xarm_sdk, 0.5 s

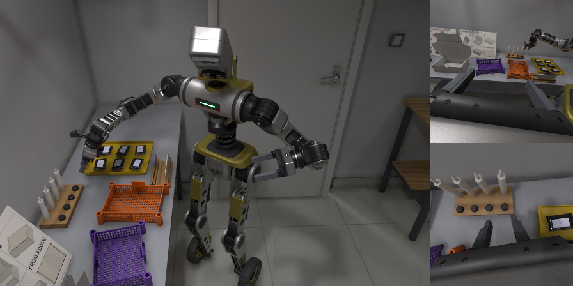R 448 -426 150, 36 -35 -86, -71 -71 0, 40. L 274 311 345, 56 -79 -27, -83 -54 -14, 110. Base. Camera 1113 707 1070, -69 -46 -56, -55 83 -1
right.set_servo_cartesian([448.1, -426.2, 150.5, -179.7, -30.3, -45.0])
right.set_gripper_position(311)
left.set_servo_cartesian([273.6, 310.8, 344.6, -151.7, -72.4, -84.2])
left.set_gripper_position(850)
base.move(0.0, 0.0, 0.0)

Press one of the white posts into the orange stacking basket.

right.set_servo_cartesian([450.1, -436.4, 150.3, -179.4, -31.4, -43.1])
right.set_gripper_position(358)
left.set_servo_cartesian([274.5, 309.7, 344.6, -151.8, -72.3, -84.2])
base.move(0.0, 0.0, 1.0)
